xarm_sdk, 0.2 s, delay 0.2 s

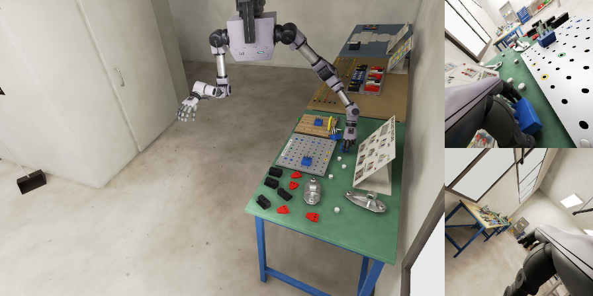R 535 -313 405, 51 -19 -84, 85 -7 53, 96, tips 15 -12 123, 26 105 124, 5 106 125, -16 106 122, -40 102 103. L 218 613 21, 0 0 -100, -99 15 0, 69, tips 15 -5 124, 24 -89 126, 5 -89 126, -11 -40 66, -27 -38 59. Base. Camera 1731 313 1152, -75 -28 -60, -25 96 -13
right.set_servo_cartesian([535.0, -313.2, 405.4, 147.8, 7.3, 80.8])
right.set_gripper_position(850)
right.move_thumb(15.0, -12.0, 123.1)
right.move_index(25.9, 105.4, 124.4)
right.move_middle(5.0, 106.3, 125.3)
right.move_ring(-16.1, 106.2, 121.7)
right.move_little(-39.7, 102.0, 103.2)
left.set_servo_cartesian([218.3, 613.0, 21.1, -179.9, -0.1, -98.4])
left.set_gripper_position(615)
left.move_thumb(15.4, -4.7, 124.4)
left.move_index(24.3, -89.0, 125.5)
left.move_middle(5.0, -89.3, 125.6)
left.move_ring(-11.3, -40.0, 65.9)
left.move_little(-27.1, -37.8, 59.2)
base.move(0.0, 0.0, 0.0)

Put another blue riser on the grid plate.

right.set_servo_cartesian([534.8, -313.1, 405.2, 147.8, 7.2, 80.8])
left.set_servo_cartesian([217.1, 613.6, 21.2, -180.1, 0.1, -98.4])
left.set_gripper_position(573)
left.move_thumb(15.4, -8.2, 124.4)
left.move_index(24.3, -86.0, 125.5)
left.move_middle(5.0, -85.8, 125.6)
left.move_ring(-11.4, -40.0, 66.0)
left.move_little(-27.3, -37.7, 58.6)
